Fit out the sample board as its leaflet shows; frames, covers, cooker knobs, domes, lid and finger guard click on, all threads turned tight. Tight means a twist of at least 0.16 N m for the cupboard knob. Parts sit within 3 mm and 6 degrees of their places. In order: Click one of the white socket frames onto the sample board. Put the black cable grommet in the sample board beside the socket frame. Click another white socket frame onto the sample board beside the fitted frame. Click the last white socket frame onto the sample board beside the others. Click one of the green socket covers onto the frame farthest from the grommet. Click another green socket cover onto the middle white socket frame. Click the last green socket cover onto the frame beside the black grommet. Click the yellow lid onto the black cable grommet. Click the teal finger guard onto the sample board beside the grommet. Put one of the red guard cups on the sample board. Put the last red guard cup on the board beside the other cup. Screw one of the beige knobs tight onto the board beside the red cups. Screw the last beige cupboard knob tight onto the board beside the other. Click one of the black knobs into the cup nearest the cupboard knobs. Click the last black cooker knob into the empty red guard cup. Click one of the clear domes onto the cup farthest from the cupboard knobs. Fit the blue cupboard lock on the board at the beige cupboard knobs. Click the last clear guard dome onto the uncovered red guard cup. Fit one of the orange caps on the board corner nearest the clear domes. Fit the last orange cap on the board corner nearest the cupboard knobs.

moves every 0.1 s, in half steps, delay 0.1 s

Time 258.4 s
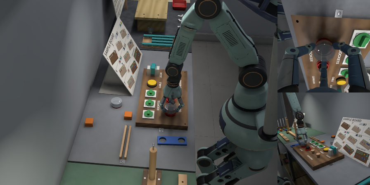C541 R545798559501600500417501555050t500467646i529517646m472517646e570653551

R500512500
R500512500502500501500
R500512500
R500514500
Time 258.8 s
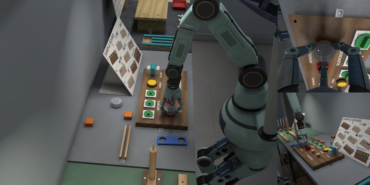C541 R545800559500600500417500555050t500467646i530517646m472517646e568654552

R500518500
R500522500i466480482m531481484
R500524500
R500500500
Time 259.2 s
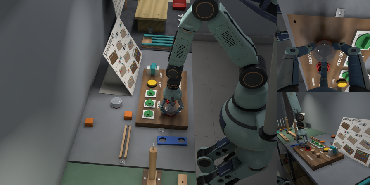C541 R545801559500600500417500555050t500468646i530518646m472517645e567655552

hold
hold
R500502500
hold
hold
